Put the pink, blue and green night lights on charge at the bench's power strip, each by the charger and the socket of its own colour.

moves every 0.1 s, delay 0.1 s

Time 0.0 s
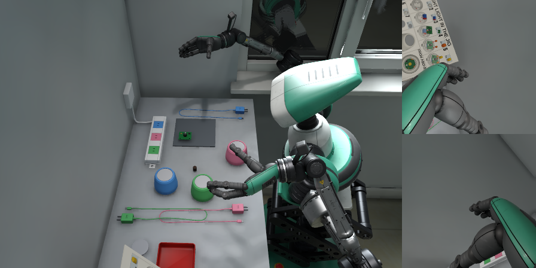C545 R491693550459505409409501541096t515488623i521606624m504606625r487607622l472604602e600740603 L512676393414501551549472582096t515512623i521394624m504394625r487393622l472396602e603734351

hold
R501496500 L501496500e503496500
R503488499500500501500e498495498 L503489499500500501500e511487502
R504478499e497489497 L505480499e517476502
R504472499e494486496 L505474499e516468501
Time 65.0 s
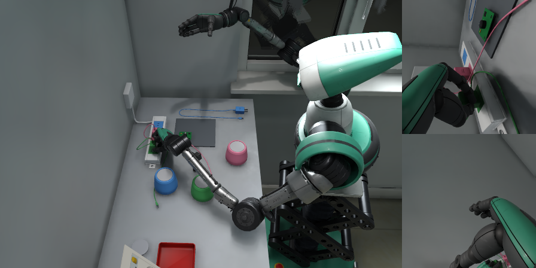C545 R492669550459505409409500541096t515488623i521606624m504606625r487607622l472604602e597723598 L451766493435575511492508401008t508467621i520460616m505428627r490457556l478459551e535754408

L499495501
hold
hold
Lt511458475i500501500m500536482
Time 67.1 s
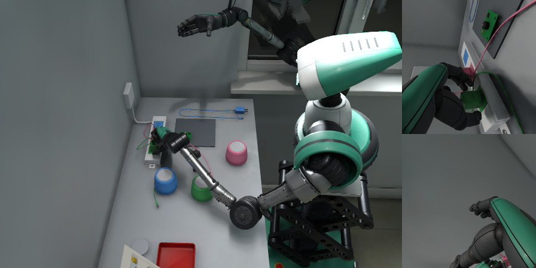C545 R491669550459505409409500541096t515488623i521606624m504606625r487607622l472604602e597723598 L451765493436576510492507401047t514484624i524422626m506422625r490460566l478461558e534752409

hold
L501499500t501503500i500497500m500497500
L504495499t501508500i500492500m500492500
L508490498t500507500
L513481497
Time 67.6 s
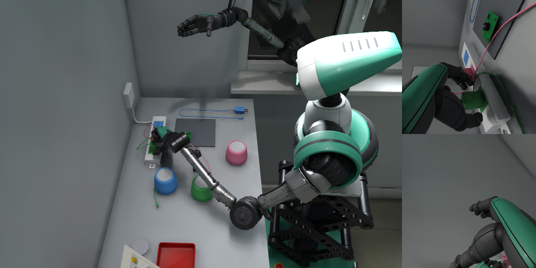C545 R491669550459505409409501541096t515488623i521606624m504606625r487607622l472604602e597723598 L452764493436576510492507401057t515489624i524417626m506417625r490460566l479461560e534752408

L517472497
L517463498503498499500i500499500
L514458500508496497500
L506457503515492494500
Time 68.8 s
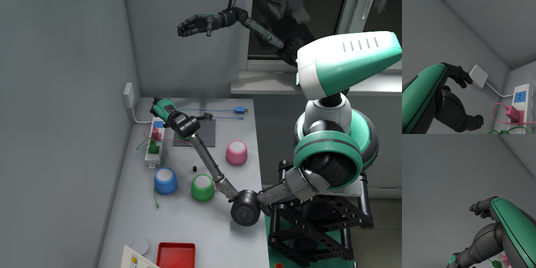C545 R491669550459505409409501541096t515488623i521606624m504606625r487607622l472604602e597723598 L461724494461581545539558429062t515492624i524415626m506415625r490460566l479461560e534754414

L520490483515492474500
L518495491512487475500
L516499498510481478500
L514503504508476480500e506507504
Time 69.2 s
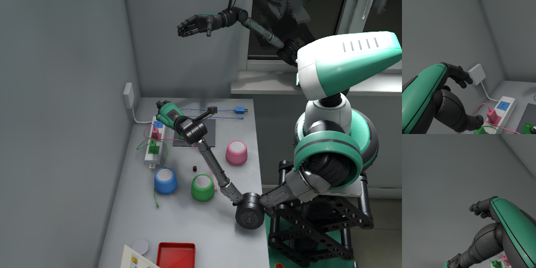C545 R491669550459505409409501541096t515488623i521606624m504606625r487607622l472604602e597722598 L470720489482579558568553449062t515492624i524415626m506415625r490460566l479461560e538758414

L514503506508474481500e503504504
L514504506508474481500e499499502
L513504506508475481500e498498508
L510503505506479484500e495495506
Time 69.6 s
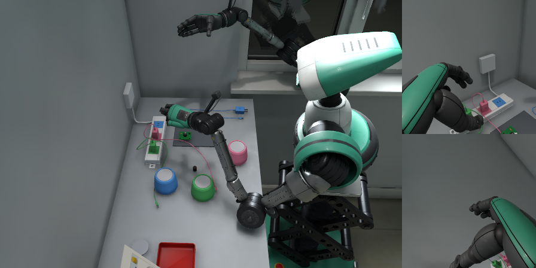C545 R491669550459505409409501541096t515488623i521606624m504606625r487607622l472604602e597723598 L475722491481577560592535484062t515492624i524415626m506415625r490460566l479461560e540760416

L508502504505484488500e494493503
L504501502502491494500e495494499
L502500501501497498500e497497499
L500500500
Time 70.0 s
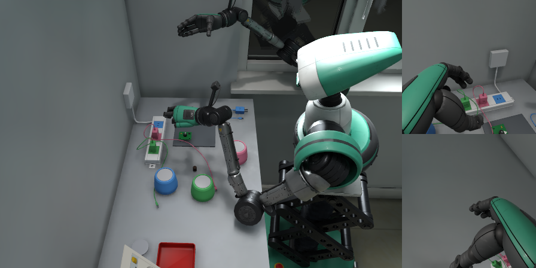C545 R491669550459505409409501541096t515488623i521606624m504606625r487607622l472604602e597722598 L478723492479577561597522505062t515492624i524415626m506415625r490460566l479461560e538758417

hold
hold
Lt500502500i500497500m500498500r500500501
Lt500508501i499490501m500493501r500504511l500501504
Lt500515500i498487500m499486500r498489540l500500525
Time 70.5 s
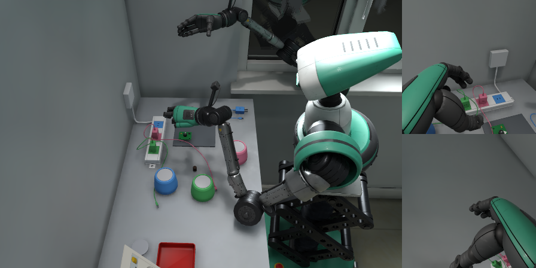C545 R491669550459505409409501541096t515488623i521606624m504606625r487607622l472604602e597723598 L478723492480576561597522504063t515492624i524414626m506414625r490460567l479461560e538758417

Lt500517499i498485498m498483500r495453553l497477545
Li498490498m498487499r497435538l491442538
Lr500448512l491438514
Lr502478499l496461496
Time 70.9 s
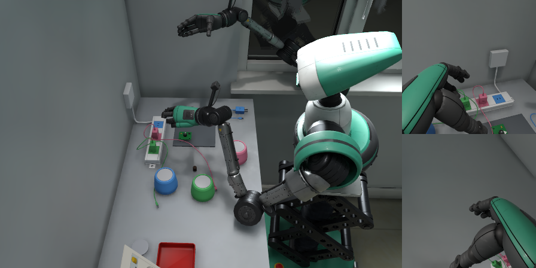C545 R491669550459505409409501541096t515488623i521606624m504606625r487607622l472604602e597723598 L478723492480576561597522504096t515510623i522396625m504396626r486419623l476436607e538758417

Lr501491498l501486494
Ll501496498
B499502503
B496509513
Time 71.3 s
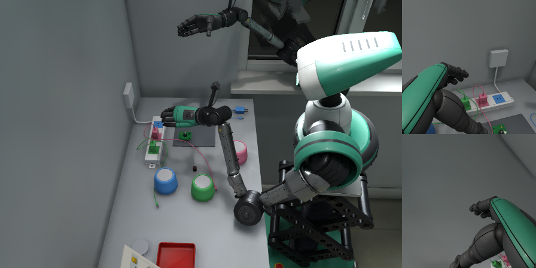C545 R491669550459505409409501541096t515488623i521606624m504606625r487607622l472604602e597723598 L478723492480576561597522504096t515512623i521394624m504394625r488394622l472398604e538758417

B492521529
Lt500501500 B487533545
B482541556
B480545562
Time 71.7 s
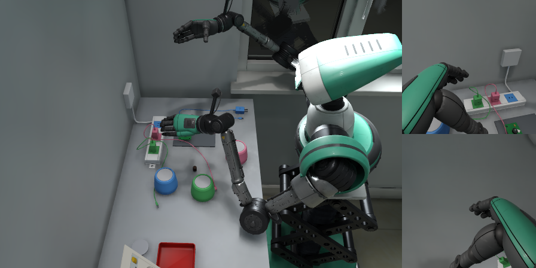C545 R487670536466504406406501534096t515488623i521606624m504606625r487607622l472604602e589723589 L478723476475577559597522511096t515512623i521394624m504394625r488393621l472396602e543758404

B480545563
B482540557
B485532545
B491521530
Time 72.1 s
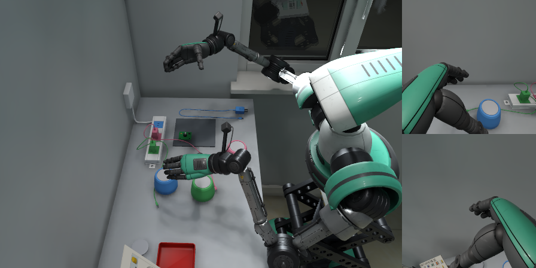C545 R483669491483505402402500517096t515488623i521606624m504606625r487607622l472604602e574723563 L484723431466576555593522528096t515513623i521394624m504394625r488393621l472396602e561758373

hold
hold
hold
hold
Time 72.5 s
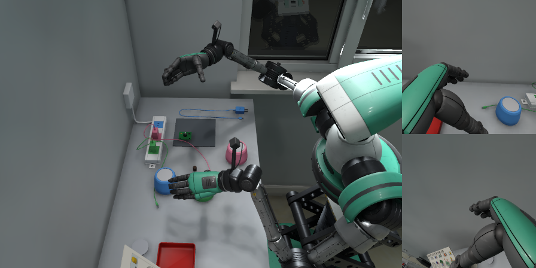C545 R484669478488505401401500512096t515488623i521606624m504606625r487607622l472604602e571723555 L488723419463576553592522533096t515513623i521394624m504394625r488393621l472396602e567758365

hold
hold
hold
hold
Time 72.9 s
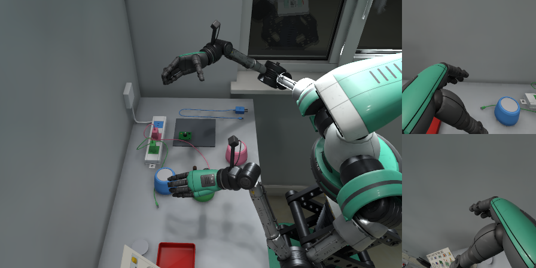C545 R484669479488505401401500512096t515488623i521606624m504606625r487607622l472604602e571723555 L487723419463576553592522533096t515513623i521394624m504394625r488393621l472396602e567758365

hold
hold
hold
R501495499 L501496499e501498504
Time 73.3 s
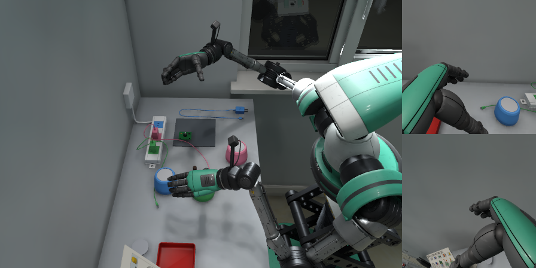C545 R483669479488505401401501512096t515488623i521606624m504606625r487607622l472604602e571723555 L487723420463576553592522533096t515513623i521394624m504394625r488393621l472396602e567758365

R502487500e500491498 L501487500e503493511
R503478501500500501500e501483497 L502478501500500501500e506485516
R503473501e501479496 L502473501e507480517
R502474500e500477495 L501474500e507478516
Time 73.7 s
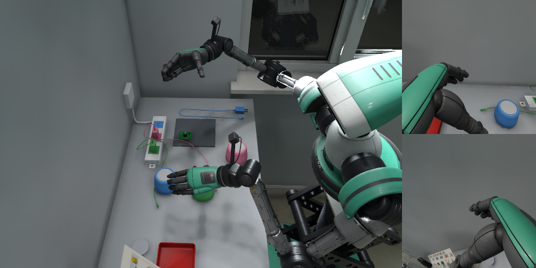C545 R484664479488504401401500512096t515488623i521606624m504606625r487607622l472604602e571719555 L487718420462576553592523532096t515513623i521394624m504394625r488393621l472396602e568755368

R499479499e501479496 L500479499e508479515
R496487499500500499500e503481497 L498487499500500499500e511484513
Le508493512
R498501500 L499501501
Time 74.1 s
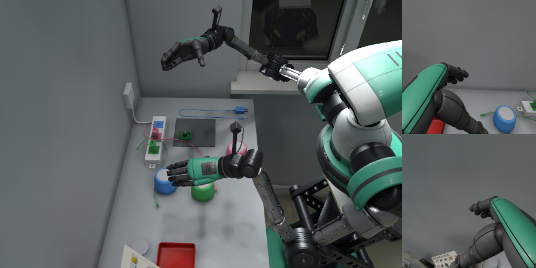C545 R484655479488505401401500512096t515488623i521606624m504606625r487607622l472604602e571710553 L488709419462576553592523532096t515513623i521394624m504394625r488393621l472396602e571747375

hold
hold
hold
hold
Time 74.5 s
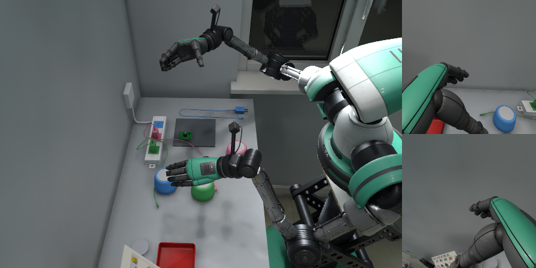C545 R483656479488505401401500512096t515488623i521606624m504606625r487607622l472604602e571710553 L487709420463576553592522532096t515513623i521394624m504394625r488393621l472396602e572747376

Ri499500500m500493500r500499500
Ri497500500m500467494r500480501l501492504
Ri495500500m501445473r501448487l503463506
Rm502451457r502439457l507439486
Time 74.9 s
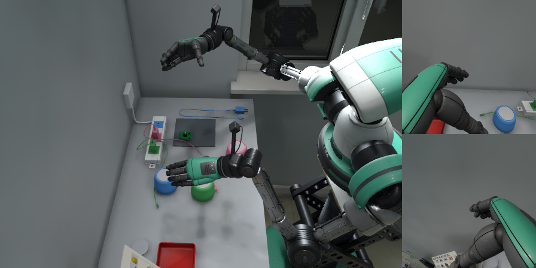C545 R483656479488505401401500512096t515488623i520606624m504593625r487600622l472602603e571710553 L487709420463576553592522532096t515513623i521394624m504394625r488393621l472396602e572747376

Ri497500500m502475462r502461448l506449460
R501499500m501493480r502488463l504476457
Rm500498493r501499489
Rm500499495r500500498
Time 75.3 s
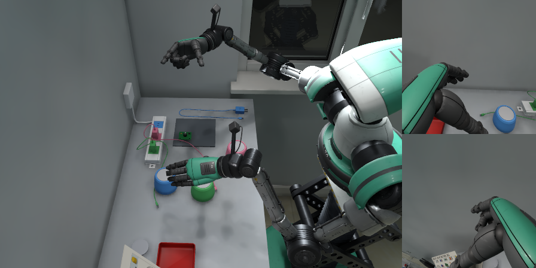C545 R483656479488505401401500512072t515488623i515605624m506544579r490540571l479538571e571710553 L487709420463576553592522532096t515513623i521394624m504394625r488393621l472396602e572747376

Rm500500496r500500498
R501499499499500499500l501500498
R502498499496499497500r500500498
R504498498491497493500r500500498l500500498
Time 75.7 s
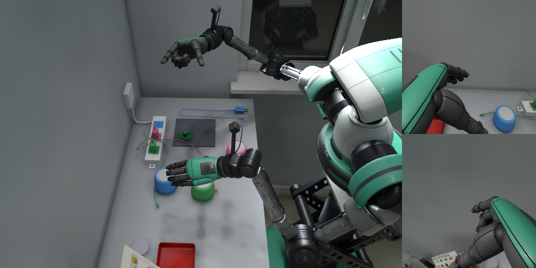C545 R483655479488504401401501512072t515488623i515605624m506544574r490540568l479538563e571710553 L487709420463576553592522532096t515513623i521394624m504394625r488393621l472396602e572747376

R506497498486495489500e504502502
R507496498481494485500l500500499e505500503
R508494499477493481500l500501499e507502504
R508493501473491477500e507503504
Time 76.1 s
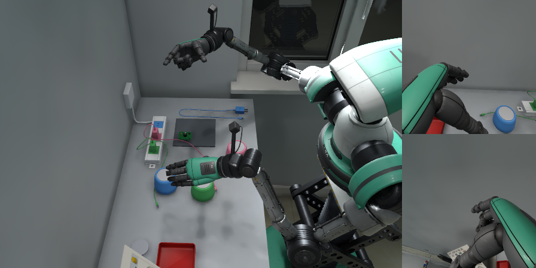C545 R486654478493487401402517505072t515488623i515605624m506544574r490540566l479538561e573710554 L487709420463576553592522532096t515513623i521394624m504394625r488393621l472396602e572747376

R507493503469490473500e508503504
R506493505465489469500e510503505
R504494508462487464500e511503505
R501496511460485460500e511502505
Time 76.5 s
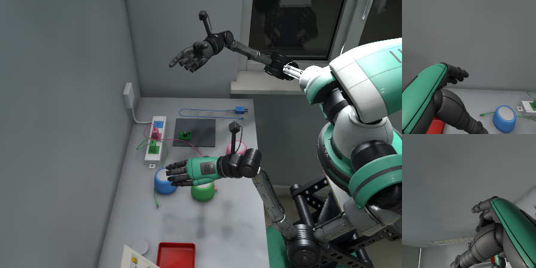C545 R488649480493449414415548478072t515488623i515605624m506544574r490540566l479539560e576711555 L487709420463576553592522532096t515513623i521394624m504394625r488393621l472396602e572747376

R497499514457484456500e512502505
R494504516455484453500e513502506
R491509517454482450500e513501506
R488516517452481448500e513500506
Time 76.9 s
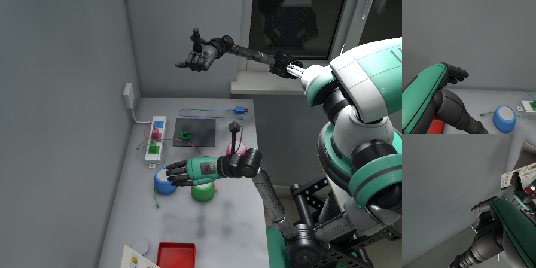C545 R487648486465419452460559430072t515488623i515605624m506544574r490540566l479539560e581712558 L487709420463576553592522532096t515513623i521394624m504394625r488393621l472396602e572747376

R487521515450481446500e512499505
R487528513450481444500
R488533510449481444500
R490538507449482444500
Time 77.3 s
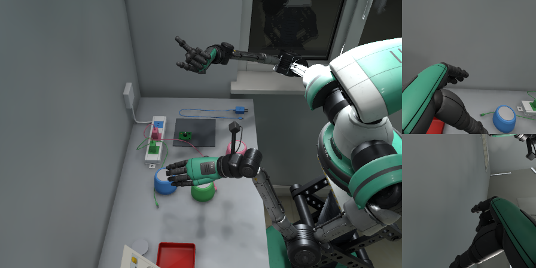C545 R480657494417445487512506401072t515488623i515605624m506544574r490540566l479539560e587711560 L487709420463576553592522532096t515513623i521394624m504394625r488393621l472396602e572747376

R493541503449483444500
R497542499449485445500
R500541496450487447500
R503541494452489449500
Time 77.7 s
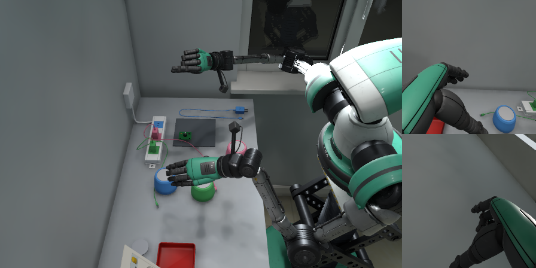C545 R476676496402511481506430429072t515488623i515605624m506544574r490540566l479539560e591709562 L487709420463576553592522532096t515513623i521394624m504394625r488393621l472396602e572747376

R506538492455491451500
R508536491458493453500
R510532491461495456500
R510528491464497459500
